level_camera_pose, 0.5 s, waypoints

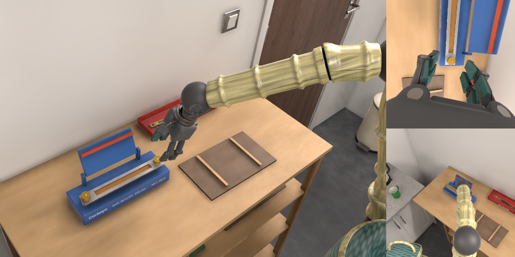R -5 872 850, -33 93 13, -42 -27 86, 60. Base. Camera 1054, 6 68 73, 100 -9 0
R499718463467593513458473586060 B500500500

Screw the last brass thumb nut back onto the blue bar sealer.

R503708457441578521450444566060
